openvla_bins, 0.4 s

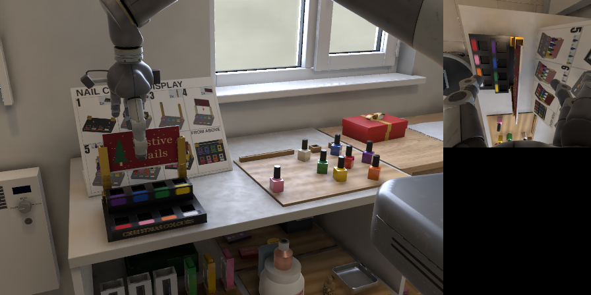R -204 -30 885, -3 90 44, -34 -42 84, 143, tips 0 -84 177, 30 124 157, 0 82 179, -30 124 157. Camera 1260, -1 -94 -34

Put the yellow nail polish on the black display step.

188 128 143 126 110 122 192 128 135 128 128 128 128 128 116 128 128 128 128
